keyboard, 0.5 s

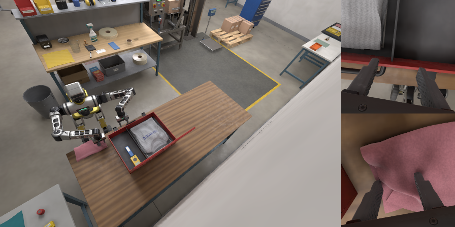R -482 1490 676, 1 100 0, -83 1 -56, 50. L -277 1366 832, 13 98 -16, -85 2 -53, 60. Base. Camera 1512, 11 80 59, 99 -13 0

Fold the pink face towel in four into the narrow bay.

R> a7 r32 w2 k1 l1
